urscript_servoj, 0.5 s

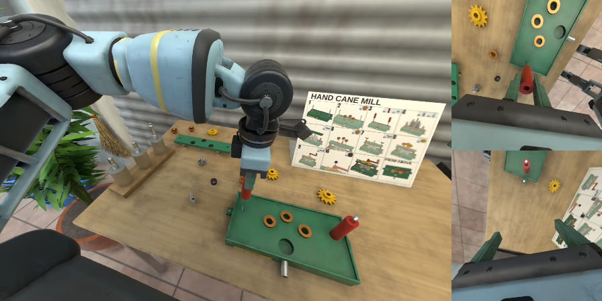R joints 2 135 38 93 129 -89 88, 490 -349 308, -1 -1 -100, 86 51 -1, 110. L joints 144 20 -100 105 -69 83 0, 441 37 188, 0 0 -100, -99 -14 0, 25. Torso joints 366. Base. Head 17 41. Camera 209 25 475, 72 22 -66, 29 -96 0
servoj([0.0273, 2.3597, 0.6680, 1.6233, 2.2438, -1.5595, 1.5330]) # right
rq_move(0) # right
servoj([2.5112, 0.3416, -1.7451, 1.8282, -1.2010, 1.4514, -0.0015]) # left
rq_move(196) # left
set_torso([0.366])
set_base([0.000, 0.000, 0.0000])
set_head([0.2988, 0.7194])

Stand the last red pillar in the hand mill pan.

servoj([0.0289, 2.3595, 0.6682, 1.6231, 2.2441, -1.5608, 1.5330]) # right
servoj([2.4293, 0.3317, -1.8323, 1.8728, -1.3119, 1.3432, 0.0382]) # left
rq_move(254) # left
set_base([0.000, 0.000, -0.0001])
